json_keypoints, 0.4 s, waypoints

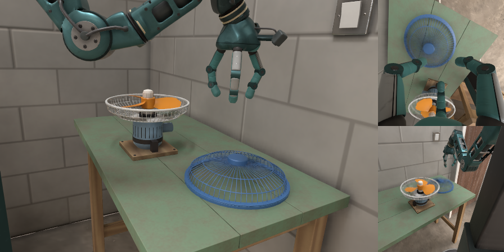R 549 171 240, 0 0 -100, -82 -57 0, 68, tips 0 -42 152, 36 21 152, -37 21 153. Base. Camera 587 -458 336, -20 94 -28, 97 23 5
{"arm": {"points": [548.5, 170.6, 359.8, 584.7, 195.6, 239.8, 512.5, 145.4, 239.8], "thumb": [0.0, -42.3, 152.4], "index": [36.4, 21.0, 152.4], "middle": [-36.7, 21.2, 152.6]}, "base": [0.0, 0.0, 0.000]}

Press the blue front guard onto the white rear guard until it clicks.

{"arm": {"points": [539.4, 173.5, 351.5, 581.0, 202.1, 234.0, 510.0, 149.9, 229.3], "thumb": [0.0, -41.8, 152.6], "index": [35.9, 21.2, 152.6], "middle": [-36.6, 21.6, 152.1]}, "base": [0.1, 0.0, 0.000]}
